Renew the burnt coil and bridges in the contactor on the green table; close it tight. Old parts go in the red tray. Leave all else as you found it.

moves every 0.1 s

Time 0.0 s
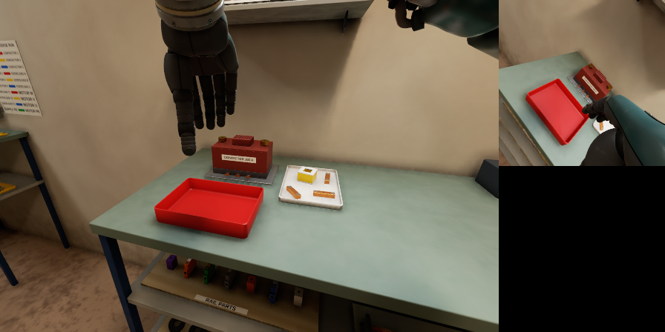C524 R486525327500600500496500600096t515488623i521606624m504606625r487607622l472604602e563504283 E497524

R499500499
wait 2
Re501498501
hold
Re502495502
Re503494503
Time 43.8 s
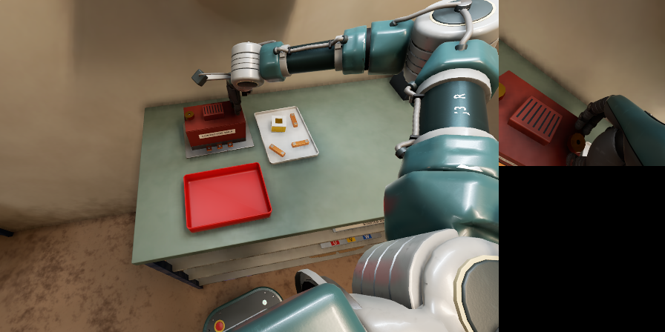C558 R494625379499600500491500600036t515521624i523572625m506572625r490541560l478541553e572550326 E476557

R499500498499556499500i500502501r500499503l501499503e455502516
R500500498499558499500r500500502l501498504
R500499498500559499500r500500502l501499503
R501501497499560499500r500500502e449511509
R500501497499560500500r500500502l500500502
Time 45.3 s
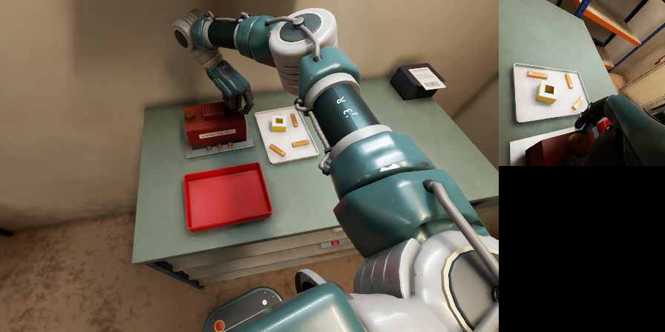C558 R495625379500600500586500449037t515520624i523572626m506573625r490540566l479539559e525557332 E476557

Rt500512500i500488500m500488500
R501500498t500511500i500494500m500489500
Rt500504500i500494500m500495500
R501500498500496500500t500502499i500498499m500500499
R501500498500476500500t500507498i500496499m500499499r500500499l500500499
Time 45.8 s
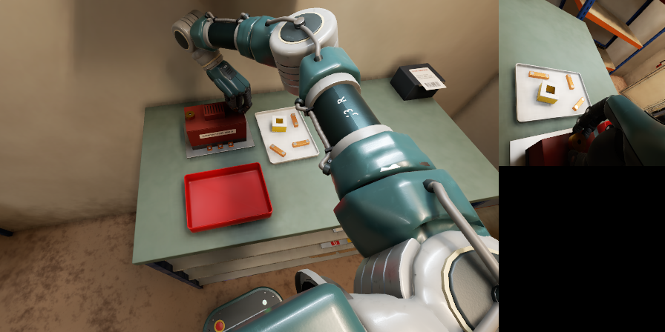C558 R495626379500600499589500455021t515526625i524562626m506563625r490540566l479539559e525557332 E476557

R500500498501455500500t501511497i499495498m500497498r500500497l501500497e521481502
R500499498501444500500t501513497m500496499
R500498498500441500500i499495499r500500497e530477501
R500499498500441500500t499512497r500500497l501500497
R500499498500441500500e539482497
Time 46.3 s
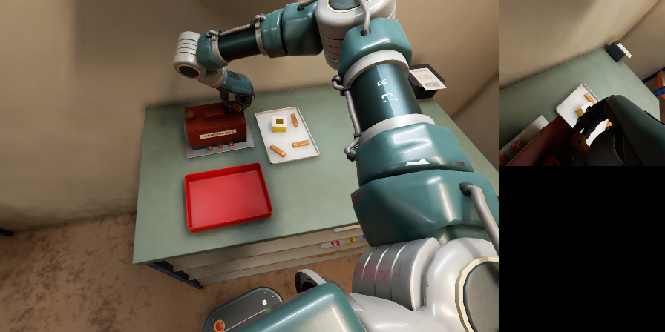C558 R495626379500600500585500553020t517528624i524562626m506563625r491540561l479539555e540546333 E476557

R500499499500441500500i499494498r500500497
R500499499500441500500r500500497l500500498
R500499499500441500500
R500499499500442500500
R500498499501445500500t498511497r499501498l500501499
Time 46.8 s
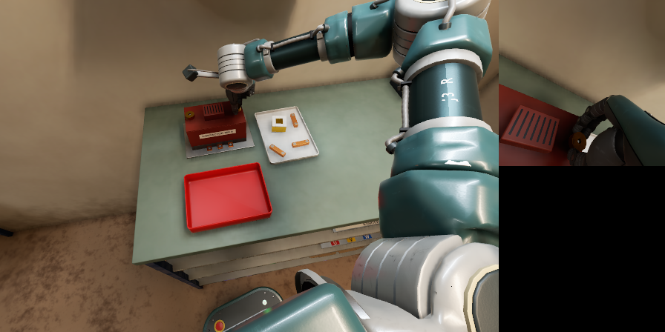C558 R494626379501600499494501600020t517528624i524563626m506563625r491540558l479539553e564543328 E476557

R500498499501447501500
R500498500500455501500
R501498500500465501500i499493498m500495498r500501499l500501499
R500498500500471501500e505496497
R500498500500472501500
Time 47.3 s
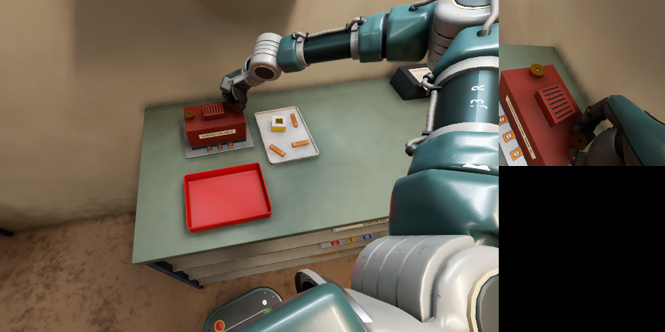C558 R494626378501600499434501575020t516529624i524563626m507563625r490541557l478541551e576543324 E476557

R500498500501478501500r500502499l500501499e505509499
R500498501
R500498501500498500500
R499498500500500500500
hold
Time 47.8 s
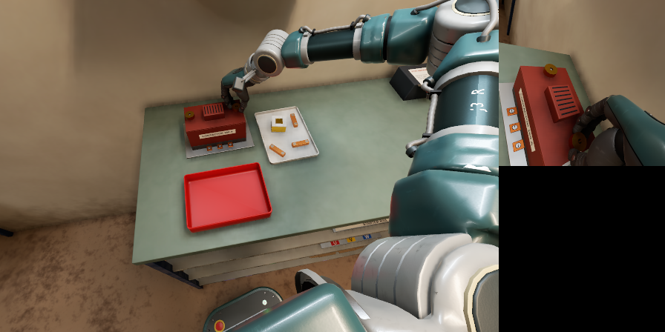C558 R494626379501600500420501561020t516528624i524562626m507563625r490543556l478542551e577545324 E476557

R500498500
Rt499505499i500497499m500498499
Rt499500500i500499500m500499500
R500498500500506500500t500499500i500501500m500501500e501503500
R500499499500518500500t500499500i500502500m500502500e502508500
R500500498500527500500t500499500i500503500m500503500e503514500
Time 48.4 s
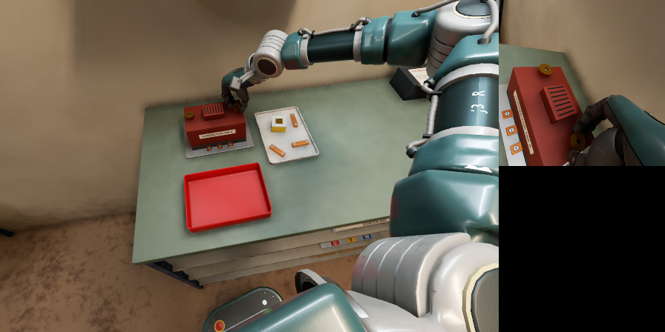C558 R494626379500600500425500566023t516526625i524564626m507564625r490543556l478542551e578547324 E476557

R499499498500530500500t500498500i500503500m500503500
R499499498500534499500t500493500i499509500m500508500r500499504l500499503
R499500499500542499500t500495500
R499500498500550500500r500498507l501498506
R499500498500555500500l501499503
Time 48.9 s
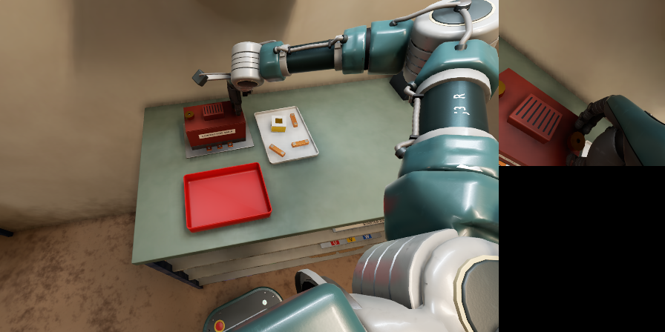C558 R494625379500600499480501598037t515521624i523573626m507572625r490542559l478541553e571550327 E476557

R499500498500558499500r500500504l500500502e455504515
R500500498500559499500r500500502l500500502
R500500498500559499500r500500502e448508511
R500500497499559499500
R499500497499559499500r500500502l500500502
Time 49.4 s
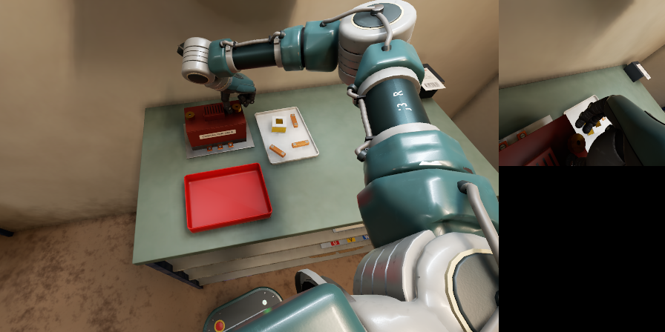C558 R495626379500600500582500557038t515521624i523574626m507573625r490541565l478540558e547555333 E476557

R500501497499559499500e455512501
R500500497499559499500e454499499
R500499498500559500500e456495497
R499497498501551500500
R499498498501529500500
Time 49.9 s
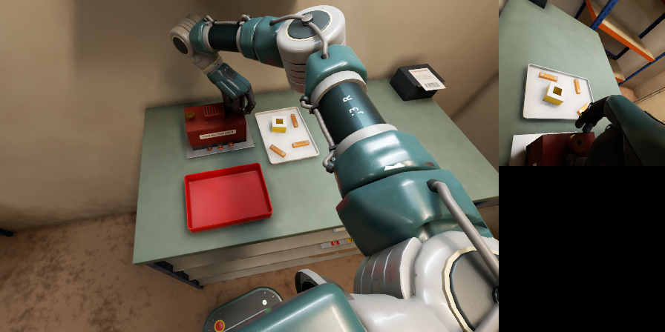C558 R495626379500600500590500457038t515521624i523574626m507573625r490541566l478540559e527557333 E476557

R500500498500510500500l501499500
hold
hold
Rt500504500i500495500m500496500
Rt500510500i500489500m500491500
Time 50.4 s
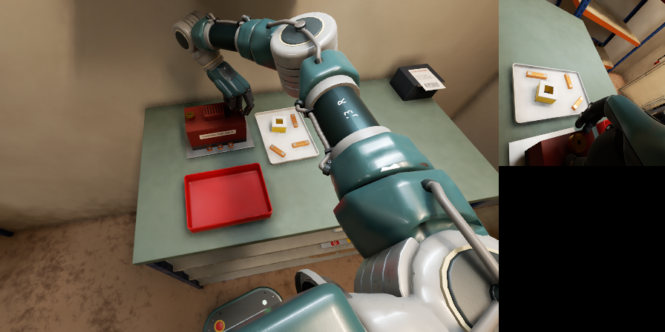C558 R495626378500600500586500449037t515521624i523573626m507573625r490541566l479539559e525558332 E476557

R500499499t500512500i500487500m500488500
Rt500504499i500497499m499498499r500500499
R500499498t500506498i500500499m499500499r500500497l500501498
R500499498501496500500t501510497i499499498m499500498l500500497e499496500
R500499498501476500500m500498499r500500497l501500497e509488501
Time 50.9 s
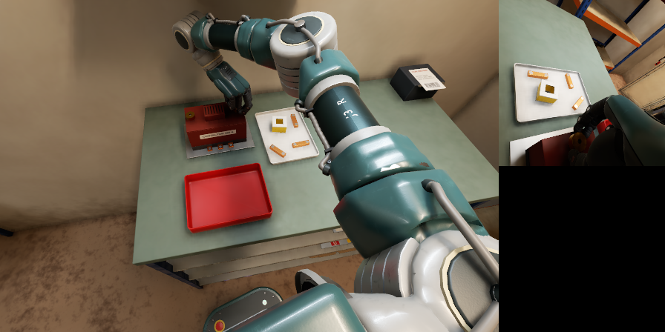C558 R495626379500600500586500450023t515527624i523565625m506566624r490541565l479539558e525557332 E476557

R500498498500454500500t501511497i500496499m500496499r500500497l501500498
R501498498500443500500t500509498i500495499l501501498e527477502
R501498498500442500500r499500497l500500498
R501498499501441499500t499510498l500500498
R500498499501441500500r500500497l500500498e540483497
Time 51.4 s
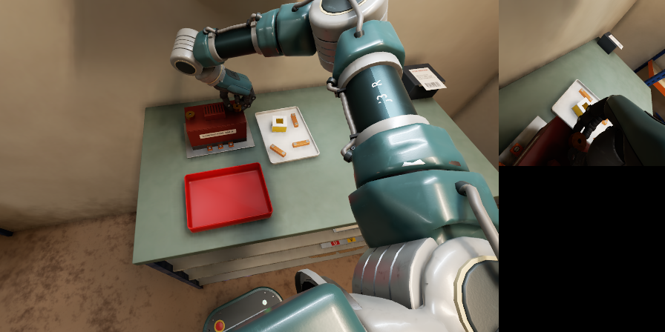C558 R495626379500600500594500533020t516529624i523564625m506563624r490541561l479539554e540546333 E476557

R500498499500441500500t499511497l500501498
R500498500500441500500r500501497l500501498e547489492
R500498500500441500500i499495499e552502490
R500498499501442500500t498511497l500501499
R500498500501444501500r500501499
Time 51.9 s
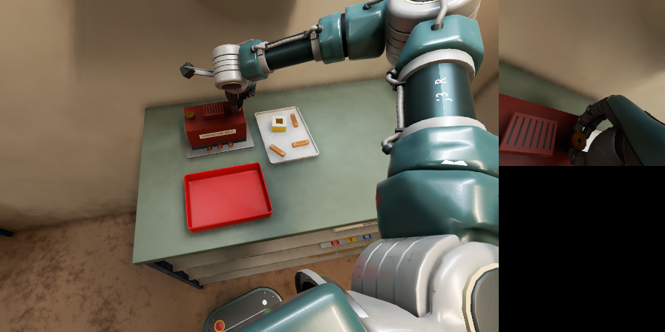C558 R494626379501600499505501600020t516529624i523564625m506563624r490541557l479541552e565544329 E476557

R500498500501447501500e534501487
R500498500501455501500
R499498500501464500500t498510497m500497499r499501499l500501500
R499498501500470500500
R499498501500472501500
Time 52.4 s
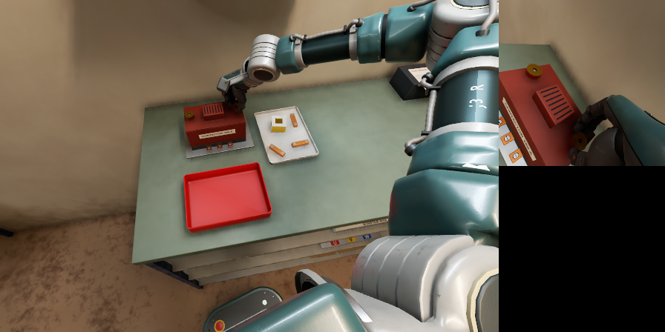C558 R494626378501600500434501575020t515530624i523564625m506564624r490543556l478542551e575543324 E476557

R499497501501479501500
R499497501501489501500
hold
hold
hold
Rt499505499i500498500m500499500
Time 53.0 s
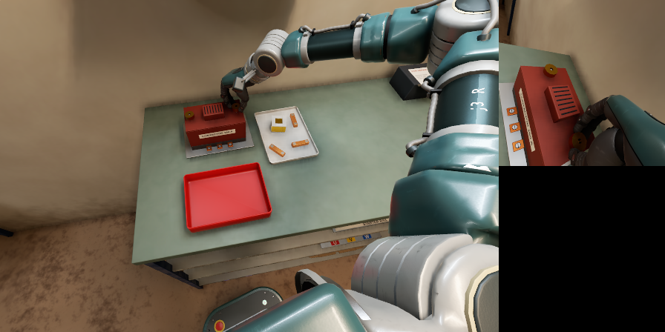C558 R494626379500600500420500560020t515529624i523564625m506563624r489543556l478542551e577545324 E476557

R499497501500503500500t500501500i500501500m500501500
R499498500500512500500t500499500e502506500
R499499499500523500500t500499500i500502500m500502500e504515500
R500499499500529500500t500499500i500503500m500503500e502518501
R499499499500531500500t501498500i500503500m500503500
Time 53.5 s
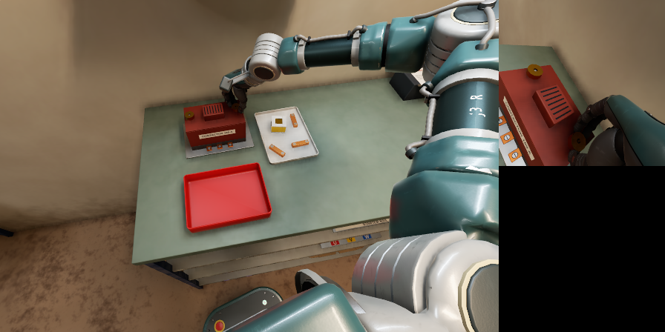C558 R494626379500600500440501580024t515526625i523566625m506565624r489543556l478542551e578549324 E476557

R499499498500539500500t501493500i500507500m500507501r500500503l501498502
R499500498500547500500t500494500r500499504l500499503
R499500499500553500500m500505501r500498507l501498505e467503514
R499500498500556499500l500499503
R499499498500559499500r500501503e450504515
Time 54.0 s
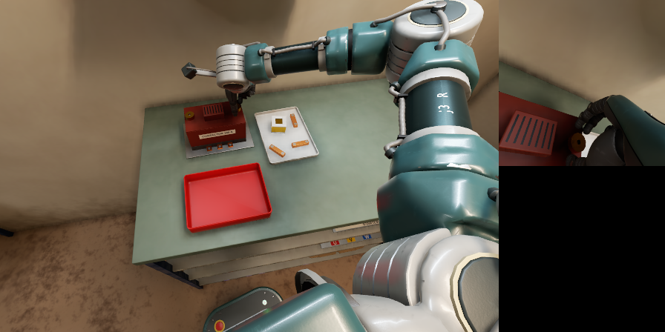C558 R494625379499600500521500598038t515520625i523573625m506573625r490541562l478540556e564552330 E476557

R500500498500559499500r500500502l500500502
R500500498500559499500r500500502e449510509
R501501497499559499500
R500500497499559500500r500500502l501500502e454513503
R500501497499559500500r500499501
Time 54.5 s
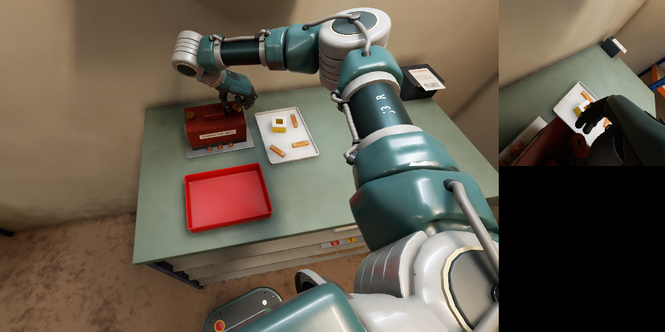C558 R495626379500600500596500527038t515520625i523573625m506573625r490541565l478540558e540557334 E476557

R500499497499559499500e454498498
R500500497499558500500l500499501e457493496
R498495500501541500500
R500498499501518500500
R501499498
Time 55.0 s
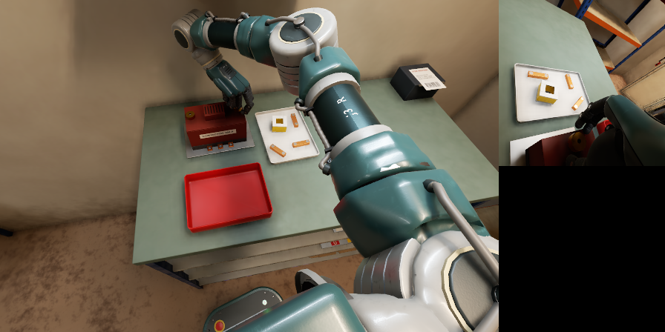C558 R495625379500600500587500450038t515520625i523573625m506573625r490540566l478539560e525557332 E476557

R501500498500500500500
hold
hold
R499499498t500502500i500499500m500499500
R499499498t500507500i500493500m500493500
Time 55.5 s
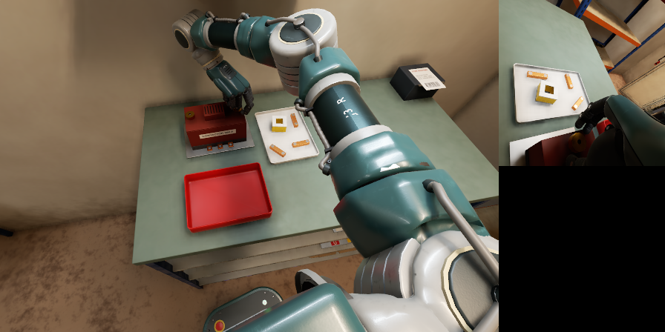C558 R495625379500600500586500449038t515520625i523573625m506573625r490540566l478539560e525557332 E476557

Rt500513500i500488500m500488500
R499500498t500507500i500494500m500494500
Rt500506499i500498499m500498499l501500499
R499499498501496500500t501509497i499497498m500498498r500500497l501501497
R500499499501476500500t501511497i499495499m500496498
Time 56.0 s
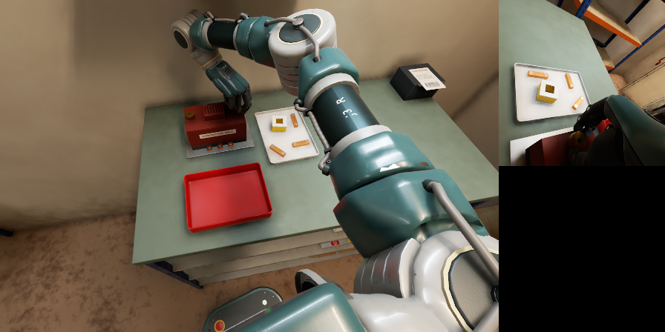C558 R495626379500600500587500451021t515529624i524566625m506565625r490540565l479539559e525557332 E476557

R500499499500455500500i499495499r500500497e518480502
R500498499500444500500i500494499m500495499r500500497l501501498
R500498499501441500500l501501498
R500499499501441500500r500500497l500500498
R500499500500442499500r500501497l500500498e538482497
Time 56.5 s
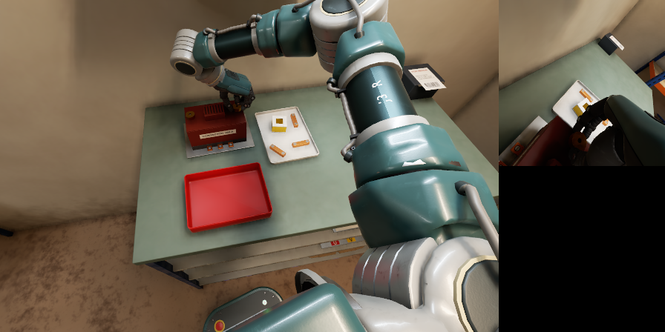C558 R495626379500600500594500534019t515530624i524564625m506564625r490540561l479540555e541547333 E476557

R499498500500442499500
R499498500500442500500i499497499r500501497l500501498e547489492
R499499500500442501500e552501490
R499498500501442500500
R499498500501445500500t500511497m500497498r500501499l500501498
